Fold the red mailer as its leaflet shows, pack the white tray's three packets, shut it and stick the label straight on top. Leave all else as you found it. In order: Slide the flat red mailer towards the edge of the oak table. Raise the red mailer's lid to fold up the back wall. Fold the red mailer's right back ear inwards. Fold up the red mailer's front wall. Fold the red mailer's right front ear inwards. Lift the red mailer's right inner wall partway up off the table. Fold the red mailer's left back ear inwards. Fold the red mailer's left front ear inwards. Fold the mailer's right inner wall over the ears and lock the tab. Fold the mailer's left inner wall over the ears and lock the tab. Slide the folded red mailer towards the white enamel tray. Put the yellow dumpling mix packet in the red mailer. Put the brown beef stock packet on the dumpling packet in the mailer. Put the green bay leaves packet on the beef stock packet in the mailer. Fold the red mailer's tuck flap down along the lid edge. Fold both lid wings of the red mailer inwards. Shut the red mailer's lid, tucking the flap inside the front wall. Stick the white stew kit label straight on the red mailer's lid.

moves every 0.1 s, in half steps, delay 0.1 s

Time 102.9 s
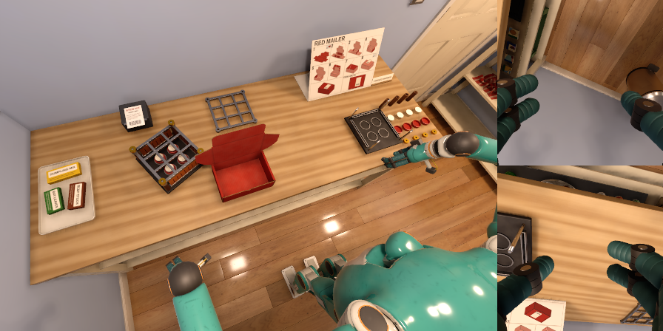C566 R658689344483595526418500443047t500468645i512532647m488532647e740652321 L469698238484599495570507429072t500545645i512456647m488456646e519625179

L487484430502456499500
L494492469500482500500
L499500496
hold
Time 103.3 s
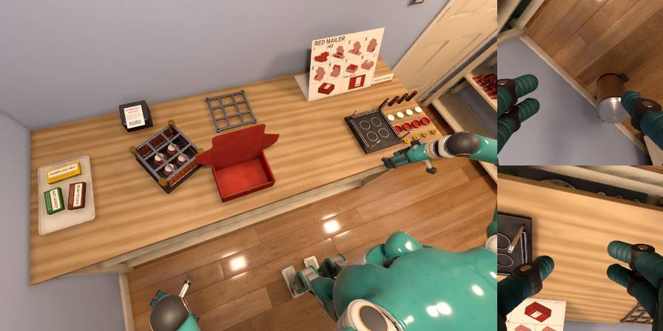C566 R658689344483595526418500443047t500468645i512532647m488532647e740652321 L466695222487599491589507455072t500545645i512456647m488456646e524622173

hold
L500500500500500500500
hold
R502498499 L499500498
hold
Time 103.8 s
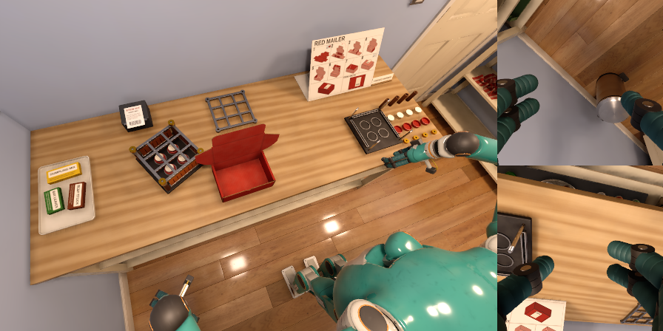C566 R659689344483595525418500443047t500468645i512532647m488532647e740652321 L466695222487599491589507455072t500545645i512456647m488456646e523622173

hold
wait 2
B500502499
B499504498
R499500498 L500500500 B499506496
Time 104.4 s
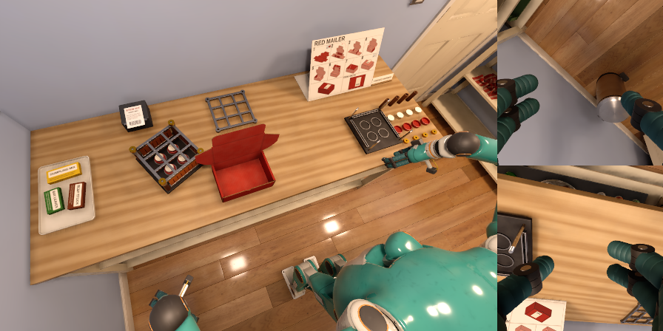C566 R658689344483595526418500443047t500468645i512532647m488532647e740652320 L465695223487599491589507455072t500545645i512456647m488456646e523622173

B499508494
B498510493
B498512492
B498515491
